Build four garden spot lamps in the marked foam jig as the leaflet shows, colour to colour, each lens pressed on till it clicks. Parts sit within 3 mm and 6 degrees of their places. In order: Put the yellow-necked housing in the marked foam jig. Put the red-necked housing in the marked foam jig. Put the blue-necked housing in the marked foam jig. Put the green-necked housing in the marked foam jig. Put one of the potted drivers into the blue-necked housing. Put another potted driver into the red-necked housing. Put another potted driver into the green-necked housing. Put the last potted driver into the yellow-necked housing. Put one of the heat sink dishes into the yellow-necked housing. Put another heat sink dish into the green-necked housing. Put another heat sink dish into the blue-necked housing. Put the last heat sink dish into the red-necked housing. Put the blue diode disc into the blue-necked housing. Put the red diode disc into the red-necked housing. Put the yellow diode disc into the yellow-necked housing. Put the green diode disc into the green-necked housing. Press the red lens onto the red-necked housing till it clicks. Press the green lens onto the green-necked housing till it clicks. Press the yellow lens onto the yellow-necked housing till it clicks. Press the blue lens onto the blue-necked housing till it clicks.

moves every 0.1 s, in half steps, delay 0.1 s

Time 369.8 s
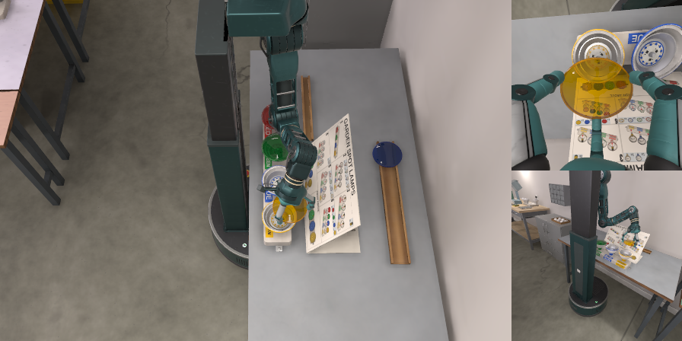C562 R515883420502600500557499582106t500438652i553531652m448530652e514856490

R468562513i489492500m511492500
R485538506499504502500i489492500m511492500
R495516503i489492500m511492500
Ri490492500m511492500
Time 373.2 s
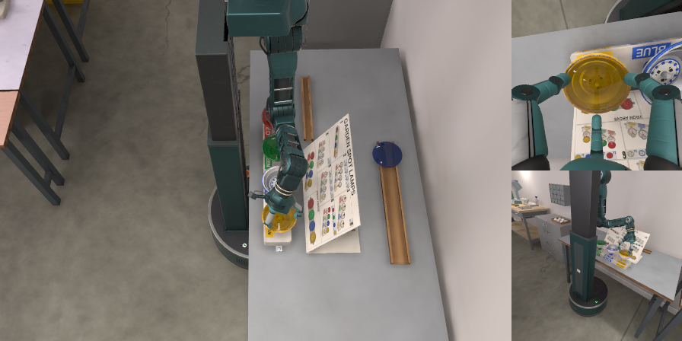C562 R509899420500600501561500579092t500446653i547527652m453527652e512857498

Rt500499500i499500500m501500500
Rt500504500i498499500m502499500
Rt500502500i500500501m500500501
Ri499499500m501499500
Rt500502500i497498500m503498500
Ri500500499m499500500
R500504500t500503500i498499500m502499500
R497510501499500497500i502501500m498501500
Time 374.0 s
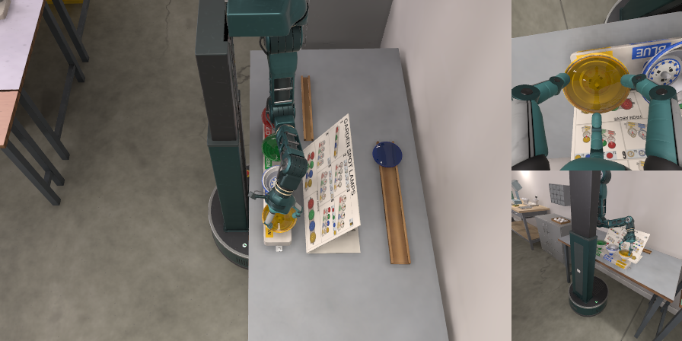C562 R509899420500600501561500579086t500446653i543525652m457525653e512857498

R497516503
R499518502
R500522500
R500528500
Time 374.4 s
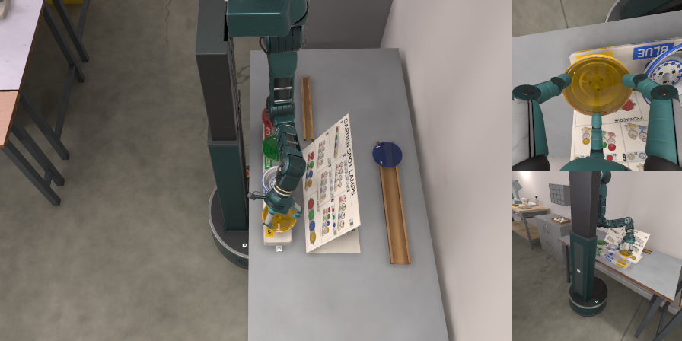C562 R508901421501600500562499579087t500448653i544526652m456526652e512857498

R500530500i501501501m498501501
R500530500
R500524500i501501502
R499514502
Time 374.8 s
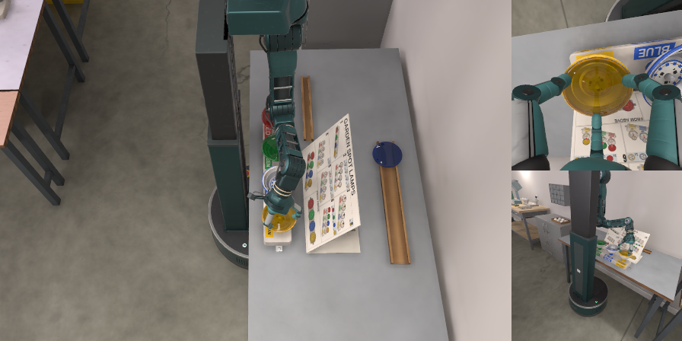C562 R508901421501600500561499579087t500448653i545526651m456526651e512857498

R499500502i502501503
R499486502m498501502
R499480502m498501501
Ri499500500m501500500
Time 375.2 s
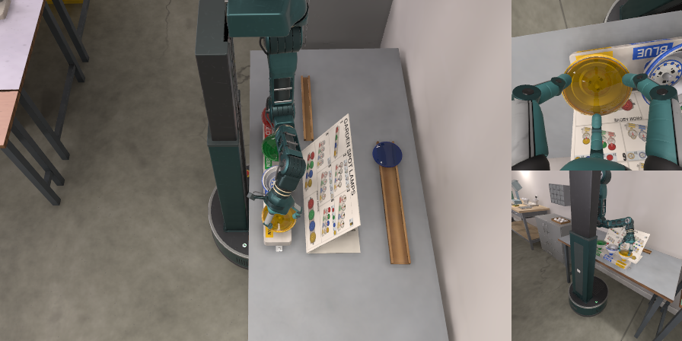C562 R508900421501600501562499579089t500448653i546527653m454527653e512857498

R502496501i499499499
hold
hold
hold
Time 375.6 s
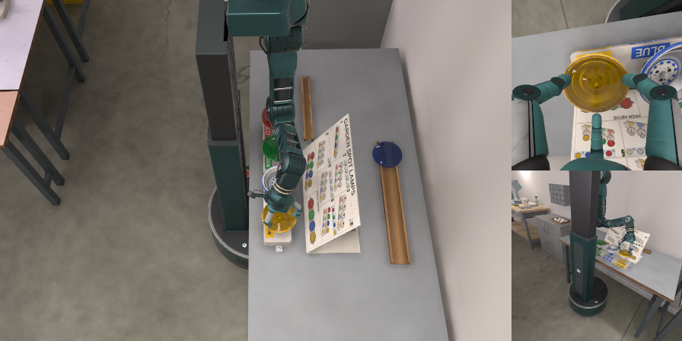C562 R508898421501600500561499579088t500448653i545526653m454526653e512857498

R516484484t500497500i503502500m497501500
R531464468t500491500i508504500m493504500
R552448450500504500500t500486500i512507500m488507500
R567440436t500485500i513507500m487507500
